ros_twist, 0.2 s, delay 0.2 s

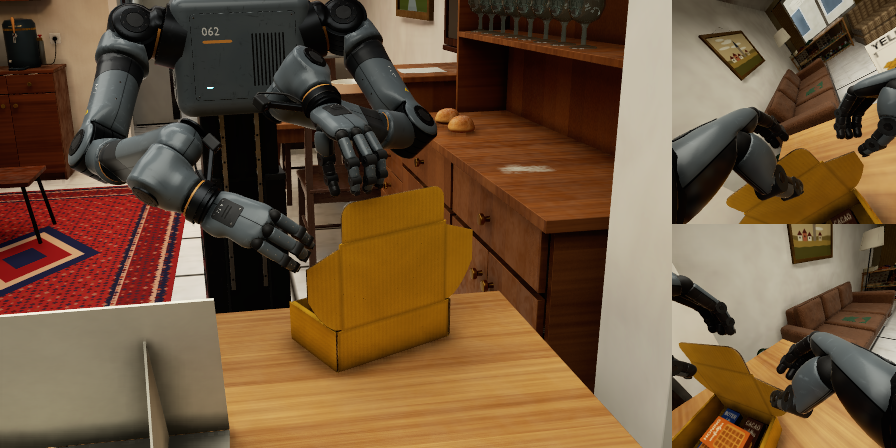R 663 -12 228, -24 72 -66, 93 37 7, 26, tips 17 25 123, 25 68 124, 6 69 124, -14 68 121. L 617 81 298, 25 9 -96, -92 -29 -26, 60, tips 17 -9 124, 27 -85 124, 6 -85 125, -16 -85 121. Base. Camera 1692 -204 589, -93 23 -30, 25 97 -3

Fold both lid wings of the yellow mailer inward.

right_twist: {linear: {x: 0.000, y: 0.000, z: 0.000}, angular: {x: 0.00, y: 0.00, z: 0.00}}
right_gripper: {position: 0.027}
right_thumb: {thumb_x: 0.000, thumb_y: 0.000, thumb_z: 0.000}
right_index: {index_x: 0.000, index_y: 0.000, index_z: 0.000}
right_middle: {middle_x: 0.000, middle_y: 0.000, middle_z: 0.000}
right_ring: {ring_x: 0.000, ring_y: 0.000, ring_z: 0.000}
left_twist: {linear: {x: 0.000, y: 0.000, z: 0.000}, angular: {x: 0.00, y: 0.00, z: 0.00}}
left_gripper: {position: 0.060}
left_thumb: {thumb_x: 0.000, thumb_y: 0.000, thumb_z: 0.000}
left_index: {index_x: 0.000, index_y: 0.000, index_z: 0.000}
left_middle: {middle_x: 0.000, middle_y: 0.000, middle_z: 0.000}
left_ring: {ring_x: 0.000, ring_y: 0.000, ring_z: 0.000}
cmd_vel: {linear: {x: 0.000, y: 0.000}, angular: {z: 0.00}}
